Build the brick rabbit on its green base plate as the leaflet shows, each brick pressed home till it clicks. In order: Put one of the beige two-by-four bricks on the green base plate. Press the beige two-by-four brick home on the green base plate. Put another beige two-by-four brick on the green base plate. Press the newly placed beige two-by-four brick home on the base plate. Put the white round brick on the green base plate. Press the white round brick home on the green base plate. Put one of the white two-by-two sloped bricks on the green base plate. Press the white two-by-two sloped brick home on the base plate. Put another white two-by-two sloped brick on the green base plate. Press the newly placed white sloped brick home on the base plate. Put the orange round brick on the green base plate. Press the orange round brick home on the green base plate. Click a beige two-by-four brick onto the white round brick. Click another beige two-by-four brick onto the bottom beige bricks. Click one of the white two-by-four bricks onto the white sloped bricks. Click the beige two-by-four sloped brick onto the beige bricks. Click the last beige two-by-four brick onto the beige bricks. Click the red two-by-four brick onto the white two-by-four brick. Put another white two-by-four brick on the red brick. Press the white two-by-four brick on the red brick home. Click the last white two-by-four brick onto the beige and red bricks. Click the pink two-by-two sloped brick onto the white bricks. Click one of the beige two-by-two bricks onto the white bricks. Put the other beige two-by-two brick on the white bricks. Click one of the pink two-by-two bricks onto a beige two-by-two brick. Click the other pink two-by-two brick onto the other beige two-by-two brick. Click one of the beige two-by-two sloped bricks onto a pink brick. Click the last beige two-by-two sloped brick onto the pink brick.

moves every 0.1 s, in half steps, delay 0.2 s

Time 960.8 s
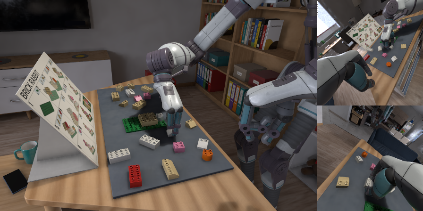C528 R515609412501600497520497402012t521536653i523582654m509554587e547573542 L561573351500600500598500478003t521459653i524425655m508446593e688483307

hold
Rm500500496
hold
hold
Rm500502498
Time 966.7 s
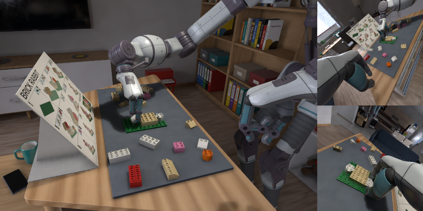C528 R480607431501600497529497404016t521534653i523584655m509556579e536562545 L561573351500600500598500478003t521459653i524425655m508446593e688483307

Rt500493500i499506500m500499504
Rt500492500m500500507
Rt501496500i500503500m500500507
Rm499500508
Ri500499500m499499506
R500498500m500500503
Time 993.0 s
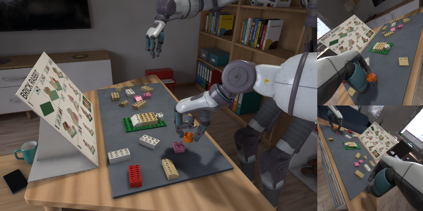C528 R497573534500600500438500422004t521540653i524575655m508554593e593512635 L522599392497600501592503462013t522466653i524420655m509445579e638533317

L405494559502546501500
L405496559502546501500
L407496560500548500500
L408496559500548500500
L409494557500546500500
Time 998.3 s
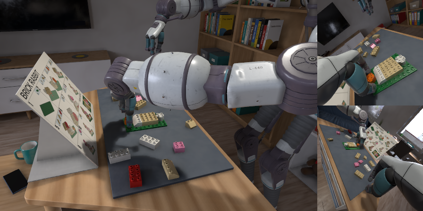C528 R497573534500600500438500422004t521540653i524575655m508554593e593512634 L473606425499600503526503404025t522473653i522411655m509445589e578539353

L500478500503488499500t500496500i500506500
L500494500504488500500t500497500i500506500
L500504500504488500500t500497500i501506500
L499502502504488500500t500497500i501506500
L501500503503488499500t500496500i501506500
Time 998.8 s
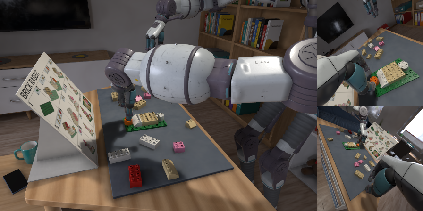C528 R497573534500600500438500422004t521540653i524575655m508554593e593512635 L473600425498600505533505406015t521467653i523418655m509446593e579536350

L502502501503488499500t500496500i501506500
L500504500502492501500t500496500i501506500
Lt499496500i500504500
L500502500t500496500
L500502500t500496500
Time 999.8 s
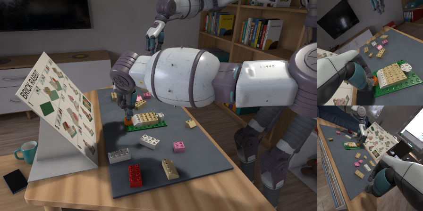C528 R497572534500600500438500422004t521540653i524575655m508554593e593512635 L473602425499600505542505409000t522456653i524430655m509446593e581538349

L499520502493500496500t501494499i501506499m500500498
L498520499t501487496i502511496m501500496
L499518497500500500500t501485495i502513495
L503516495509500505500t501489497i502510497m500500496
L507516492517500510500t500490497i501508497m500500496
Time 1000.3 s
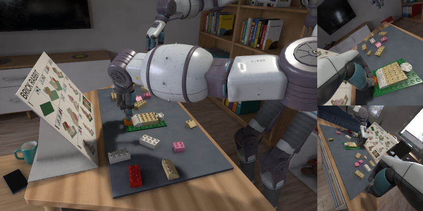C528 R497572534500600500438500422004t521540653i524575655m508554593e593512635 L472604426502600498542498409000t522455653i525433654m508445590e577536352

L509518489527500513500t501492498i501506498m500500496
L508518490531500515500t500495499i500504499m500500496
L500520491t501497499i500503499m500500496
L497518498t501499500i500502500e507510499
L495506504497500498500t501501500i500501499m500500501
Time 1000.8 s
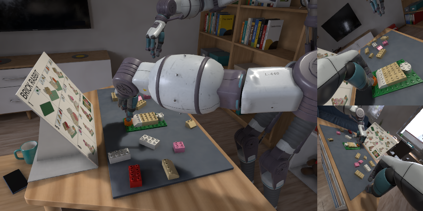C528 R497572534500600500438500422004t521540653i524575655m508554593e593512634 L473603425494599514542515410000t520453652i525434654m509445584e585542349

L497494505493500496500t500503501i500497500m500500507
L499478506491500495500t500507501i499491500m500501509
L500466504490500494500t500507501i499491501m500499508
L499472502t500505501m500500505
hold
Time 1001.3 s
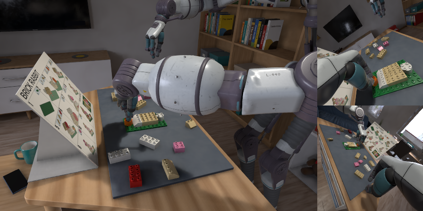C528 R497573534500600500438500422004t521540653i524575655m508554593e593512635 L473602425496599513542513410000t522455653i525430654m509446588e584540348

L500502500
Lt500499500
hold
R499502497500498500500t500497500i499503500 L506496497
R498506495500492500500t500494500i499507500 L516490488498496499500
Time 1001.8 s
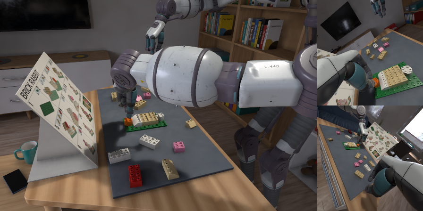C528 R497572534500600500438500422004t521540653i524575655m508554593e593512634 L473598425497600509543510410004t521460654i524425655m509446593e583538347

R496510491500486500500t500491500i499510500 L530482475498492499500
R496514486500480500500t500489500i499511500 L542480466498488499500
R494518483500474500500t500489500i498511500 L556478453498484499500
R491522479500468500500t500489500i498511500 L565478445498480499500e574478433
R492522482498470499500t500489500i499511500e443448491 L565478445498480499500e574476436
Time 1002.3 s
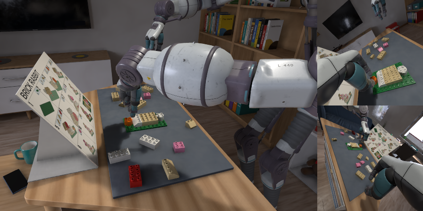C528 R496574532500600500445500417018t521532654i523585655m508554593e589509634 L478595421497600508547509412003t521459653i524425655m509446593e588536341

R492518486498474499500t500488500i499511500e465492490 L554486457499486497500e561482452
R495518488498478499500t500489500i500510500e487546486 L542490466501488498500
R495514488500480500500e495568484 L537490470501490498500
R496518486500478500500e497582477 L542488466498488499500
R493524480500470500500e484590466 L557488454498484499500
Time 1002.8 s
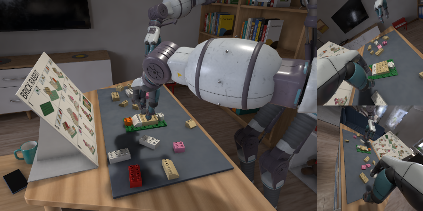C528 R494579528500600500467500406044t521514654i521602655m508554593e578503632 L492591409496600506559507420003t521459653i524425655m509446593e604532328

R490528474500460500500 L570482440498480499500
R489530471500456500500 L579482432499476497500
R489532471501454498500 L581480433499476497500
R489534471501454498500 L581478433499476497500
R487534470501452498500 L581478433499476497500
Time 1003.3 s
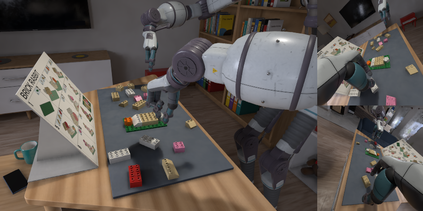C528 R492586522499600499499499400049t521511654i521605655m508554593e572528621 L509587395496600504573505432003t521459653i524425655m509446593e628525315

R487534470500454500500 L581480433499476497500e601446467
R489532471500454500500 L581480433499476497500
R490532474503456499500 L582480431499478497500
R489530475503458499500 L581480433499478497500
R490526476503462499500 L581480433499476497500
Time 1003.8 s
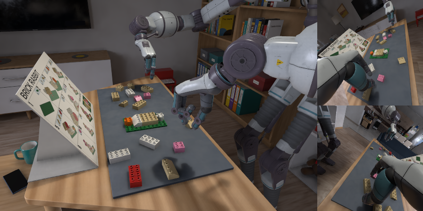C528 R489593516500600498535498406049t521511654i521605655m508554593e562539609 L527581379497600503585504447003t521459653i524425655m509446593e649514308

R491524479500466500500 L581480433499476497500
R494520483500472500500 L578480434499476497500
R494518485501476498500 L572480440499478497500
R494514490503482499500 L565484449499482497500
R495510493502488501500 L552488456499486497500
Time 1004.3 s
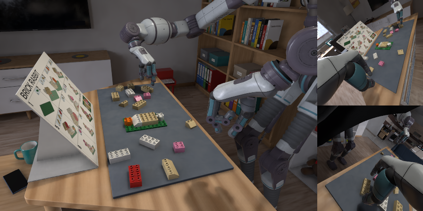C528 R487600510501600498563498423049t521511654i521605655m508554593e553546596 L548576362498600501594503465003t521459653i524425655m509446593e674497305

R497506496502494501500 L539492467499488497500
L527494476499492497500
L516496488499496497500
hold
L500500500
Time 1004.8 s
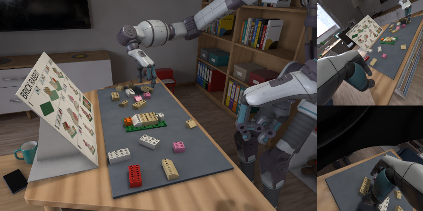C528 R486602508501600499571499429049t521511654i521605655m508554593e550547592 L560573352499600500597501477003t521459653i524425655m509446593e688484307

hold
hold
Re494486506
Re484466516
R500498500e478450522
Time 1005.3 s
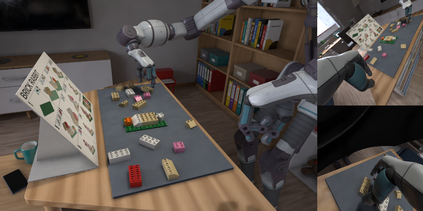C528 R486602508501600499571499429049t521511654i521605655m508554593e550547592 L561573351500600500598500478003t521459653i524425655m509446593e688483307

R500500500e478448522
Re478448520
Re479450518
R500500500e481450514
Re480450512
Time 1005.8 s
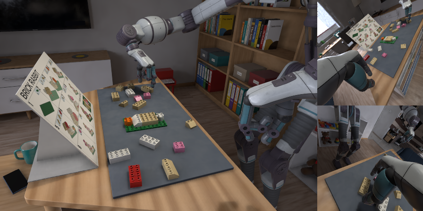C528 R486602508501600500571499429049t521511654i521605655m508554593e544534597 L561573351500600500598500478003t521459653i524425655m509446593e688484307

Re481452510
Re482456508
Re481456505
Re482456504
Re482458504
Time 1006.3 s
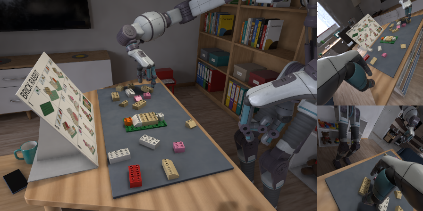C528 R486602508501600500571499429049t521511654i521605655m508554593e539522600 L561573351500600500598500478003t521459653i524425655m509446593e688484307

Re481460501
R501500498498498499500e482462499
Re483460497
Re486466497
hold
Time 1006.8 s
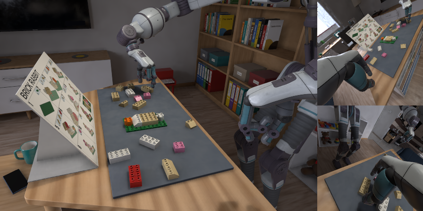C528 R486602508501600499571499429049t521511654i521605655m508554593e536514600 L561573351500600500598500478003t521459653i524425655m509446593e688484307

hold
hold
hold
R502512501
R505524503
R505534503502502501500
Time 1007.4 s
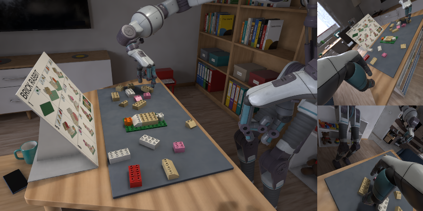C528 R486602508501600499571498430049t521511654i521605655m508554593e534510600 L561573351500600500598500478003t521459653i524425655m509446593e688484307

R503534502
R502526501
R500516500
hold
R501504498
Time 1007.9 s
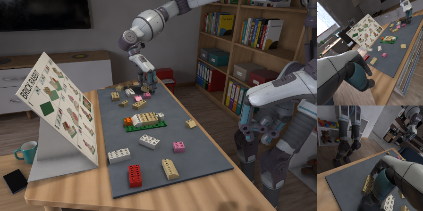C528 R487609509501600500570499429049t521511654i521605655m508554593e534512599 L561573351500600500598500478003t521459653i524425655m509446593e688484307

hold
Rt500504500i500499500
Rt500505500i500497500
Rt500505500
Rt500504500i500497500
Rt500503500i500497500
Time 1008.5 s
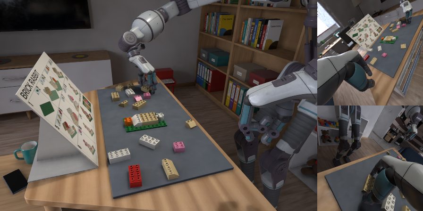C528 R487610509501600500570499429044t521515654i521603655m508554593e534513599 L561573351500600500598500478003t521459653i524425655m509446593e688484307

Rt500503500i500496500
Rt500503500i500496500
Rt500504500i500496500
Rt500505499i500495499
Rt501517498i502484498m500500496
Rt502527495i504473495
Rt502530494i504471494m500500496
